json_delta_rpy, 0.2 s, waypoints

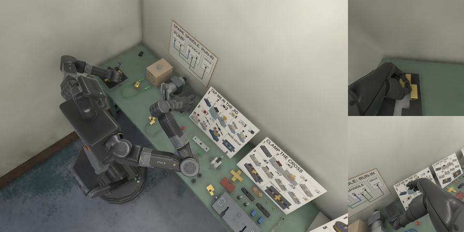R 432 -186 1304, 58 51 -64, 68 -73 4, 96, tips 15 -12 123, 21 106 124, 4 106 125, -13 107 122, -28 104 102. L 405 466 908, 57 22 -79, 37 -93 1, 0, tips 15 -36 124, 16 -57 126, 7 -45 63, -10 -43 56, -22 -42 51. Base. Camera -118 -579 2282, 39 29 -87, 74 -67 10

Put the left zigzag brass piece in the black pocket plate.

{"right": {"position": {"x": -0.1, "y": 0.2, "z": 0.0}, "rotation": {"roll": 0.1, "pitch": 0.1, "yaw": 0.0}}, "left": {"position": {"x": -1.7, "y": 0.4, "z": -8.9}, "rotation": {"roll": 1.1, "pitch": -0.2, "yaw": -0.5}, "thumb": {"thumb_x": 2.5, "thumb_y": -16.5, "thumb_z": -5.9}, "index": {"index_x": 2.5, "index_y": 15.3, "index_z": -5.6}, "middle": {"middle_x": 0.0, "middle_y": 0.0, "middle_z": 0.2}, "ring": {"ring_x": -0.2, "ring_y": 0.9, "ring_z": 0.8}, "little": {"little_x": 0.4, "little_y": 0.2, "little_z": 0.3}}, "base": {"forward": 0.1, "left": -0.3, "turn_left": 0.0}}
